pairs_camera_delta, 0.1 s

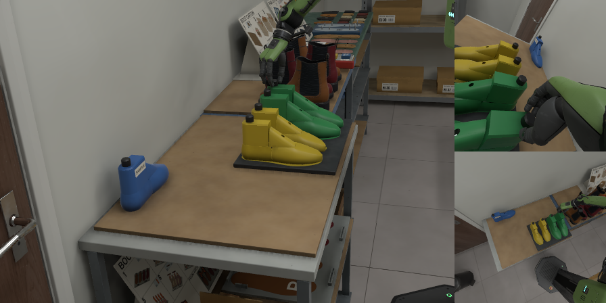R 160 -237 1917, 7 92 38, -74 30 -60, 29, tips 15 25 125, 24 69 126, 6 69 125, -10 40 65. Base. Camera 746, -7 -91 -41

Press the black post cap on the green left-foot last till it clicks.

position x=+0 y=-1 z=+0 rotation rx=-0.1 ry=+0.0 rz=+0.0 grip=+1 thumb thumb_x=+0 thumb_y=+0 thumb_z=+0 index index_x=+0 index_y=+0 index_z=+0 middle middle_x=+0 middle_y=+0 middle_z=+0 ring ring_x=+0 ring_y=+0 ring_z=+0 | base forward=+0 left=+0 turn_left=+0.0
